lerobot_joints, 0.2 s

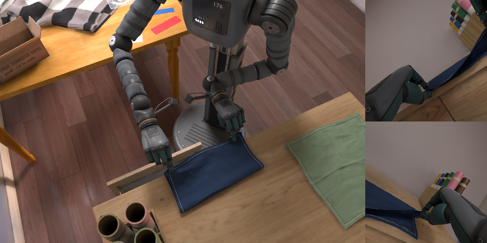R joints 43 25 -66 85 -148 2 -164, 530 88 946, 46 58 -68, 42 53 74, 0, tips 14 38 126, 17 52 126, 6 45 63, -10 43 56, -22 42 51. L joints -18 12 -44 110 -95 -97 92, 316 210 893, 50 64 -59, -36 -47 -81, 0, tips 14 -38 125, 17 -51 125, 6 -45 63, -10 -43 56, -22 -42 51. Torso joints 768. Camera 776 295 1779, -42 -26 -87, -49 87 -2
{"right_j1.pos": 43.2, "right_j2.pos": 24.6, "right_j3.pos": -66.0, "right_j4.pos": 85.0, "right_j5.pos": -147.9, "right_j6.pos": 2.4, "right_j7.pos": -163.6, "right_grip.pos": 0, "right_thumb_x.pos": 14.4, "right_thumb_y.pos": 38.4, "right_thumb_z.pos": 125.5, "right_index_x.pos": 16.5, "right_index_y.pos": 51.6, "right_index_z.pos": 125.6, "right_middle_x.pos": 6.3, "right_middle_y.pos": 45.1, "right_middle_z.pos": 62.6, "right_ring_x.pos": -9.8, "right_ring_y.pos": 43.3, "right_ring_z.pos": 55.6, "right_little_x.pos": -22.1, "right_little_y.pos": 41.8, "right_little_z.pos": 51.0, "left_j1.pos": -18.5, "left_j2.pos": 11.9, "left_j3.pos": -43.7, "left_j4.pos": 109.7, "left_j5.pos": -95.2, "left_j6.pos": -97.2, "left_j7.pos": 91.9, "left_grip.pos": 0, "left_thumb_x.pos": 14.0, "left_thumb_y.pos": -37.6, "left_thumb_z.pos": 125.2, "left_index_x.pos": 16.7, "left_index_y.pos": -50.6, "left_index_z.pos": 125.4, "left_middle_x.pos": 6.4, "left_middle_y.pos": -44.9, "left_middle_z.pos": 62.6, "left_ring_x.pos": -9.9, "left_ring_y.pos": -43.4, "left_ring_z.pos": 55.7, "left_little_x.pos": -21.8, "left_little_y.pos": -41.9, "left_little_z.pos": 51.1, "t1.pos": 768.5}

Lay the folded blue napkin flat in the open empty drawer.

{"right_j1.pos": 43.2, "right_j2.pos": 25.0, "right_j3.pos": -65.7, "right_j4.pos": 85.9, "right_j5.pos": -147.9, "right_j6.pos": 3.1, "right_j7.pos": -163.5, "right_grip.pos": 0, "right_thumb_x.pos": 17.3, "right_thumb_y.pos": 60.8, "right_thumb_z.pos": 117.4, "right_index_x.pos": 20.4, "right_index_y.pos": 32.2, "right_index_z.pos": 117.8, "right_middle_x.pos": 6.3, "right_middle_y.pos": 44.3, "right_middle_z.pos": 63.2, "right_ring_x.pos": -9.9, "right_ring_y.pos": 43.5, "right_ring_z.pos": 55.4, "right_little_x.pos": -21.5, "right_little_y.pos": 41.2, "right_little_z.pos": 51.7, "left_j1.pos": -18.5, "left_j2.pos": 11.9, "left_j3.pos": -43.7, "left_j4.pos": 109.7, "left_j5.pos": -95.2, "left_j6.pos": -97.2, "left_j7.pos": 91.9, "left_grip.pos": 0, "left_thumb_x.pos": 17.4, "left_thumb_y.pos": -59.1, "left_thumb_z.pos": 117.3, "left_index_x.pos": 20.1, "left_index_y.pos": -32.8, "left_index_z.pos": 117.7, "left_middle_x.pos": 6.4, "left_middle_y.pos": -44.7, "left_middle_z.pos": 63.2, "left_ring_x.pos": -10.0, "left_ring_y.pos": -43.7, "left_ring_z.pos": 55.4, "left_little_x.pos": -21.2, "left_little_y.pos": -41.1, "left_little_z.pos": 51.3, "t1.pos": 768.5}
